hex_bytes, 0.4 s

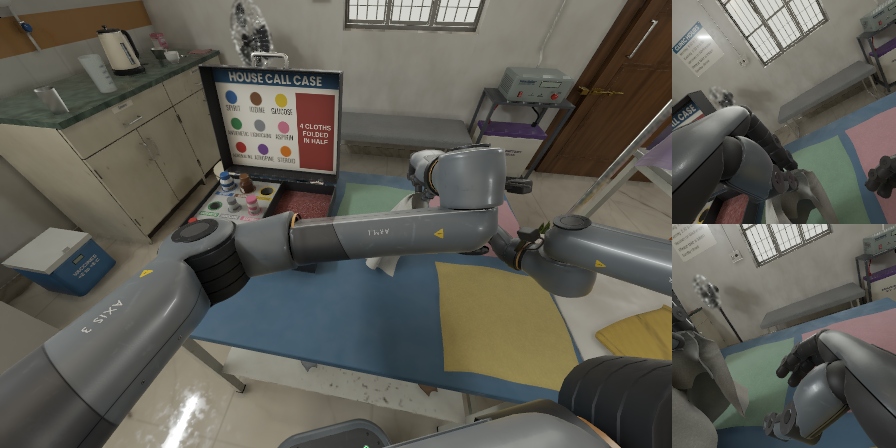R 264 441 398, -80 51 32, 37 0 93, 43, tips 17 18 124, 26 77 125, 6 77 125, -13 40 67. L 190 329 420, 6 95 32, 5 32 -95, 0, tips 16 -35 125, 24 -52 125, 6 -51 124, -14 -43 56. Base. Head -11 46. Camera 521, 0 72 70, 100 0 0

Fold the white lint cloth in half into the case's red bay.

86074C90B71C84C89EADB80081B7F47FC7D77F38007CE7F3800800800800800800800800800FFF800800800800800800800800800800800800800800800800800
